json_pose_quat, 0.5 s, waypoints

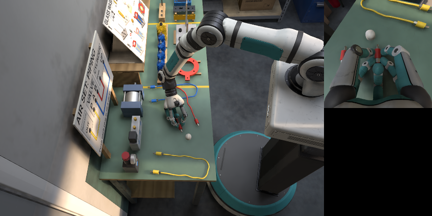R 504 85 17, -41 64 -64, 78 -11 -62, 23, tips 0 -25 146, 23 -8 147, 8 11 148, 13 -17 94, -13 -4 147. Base. Camera 355 636 1150, 20 -47 -86, -96 -29 -6
{"arm": {"position": [0.504, 0.085, 0.017], "rotation": [0.421, -0.747, -0.515, -0.013], "gripper": 0.023, "thumb": [0.000, -0.025, 0.146], "index": [0.023, -0.008, 0.147], "middle": [0.008, 0.011, 0.148], "ring": [0.013, -0.017, 0.094], "little": [-0.013, -0.004, 0.147]}, "base": [0.000, 0.000, 0.000]}

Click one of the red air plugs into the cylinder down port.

{"arm": {"position": [0.504, 0.085, 0.037], "rotation": [0.421, -0.758, -0.498, -0.022], "gripper": 0.022, "middle": [0.005, 0.010, 0.148], "little": [-0.011, -0.002, 0.146]}}
